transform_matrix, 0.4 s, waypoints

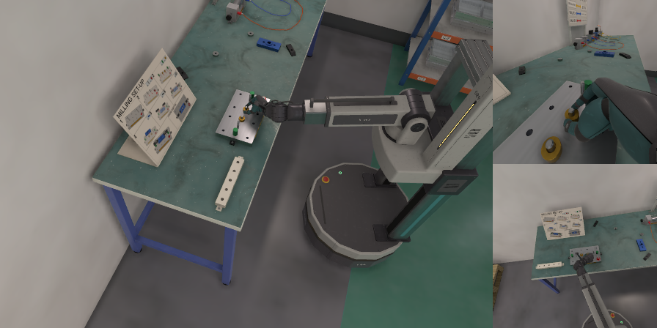R 718 -151 40, 66 -12 -75, -16 -99 2, 5, tips 17 29 122, 15 65 123, 7 33 70, -8 29 64, -17 30 57. Base. Camera 832 1075 1415, -7 -55 -83, -100 1 7
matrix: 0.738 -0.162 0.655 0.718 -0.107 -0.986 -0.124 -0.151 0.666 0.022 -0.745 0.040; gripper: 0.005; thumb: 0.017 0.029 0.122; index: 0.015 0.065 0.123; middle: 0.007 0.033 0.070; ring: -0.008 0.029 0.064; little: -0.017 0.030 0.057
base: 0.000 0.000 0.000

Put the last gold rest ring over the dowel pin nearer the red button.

gripper: 0.008; thumb: 0.017 0.027 0.122; index: 0.015 0.068 0.123; middle: 0.007 0.033 0.071; ring: -0.008 0.029 0.063; little: -0.016 0.030 0.057
